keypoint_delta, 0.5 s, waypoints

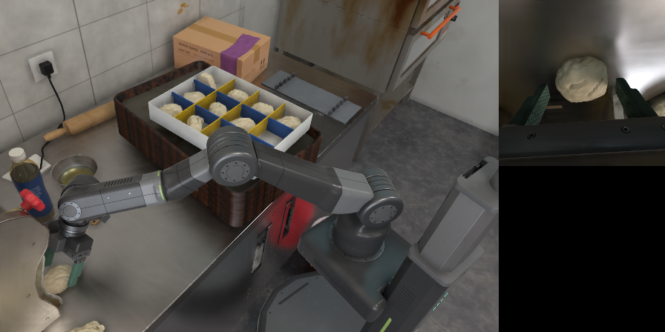R -398 935 550, -29 86 -43, 82 0 -57, 84. Base. Camera 1766, 6 69 72, 100 -8 0

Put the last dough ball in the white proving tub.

R495515492499500500499500500 B500500500
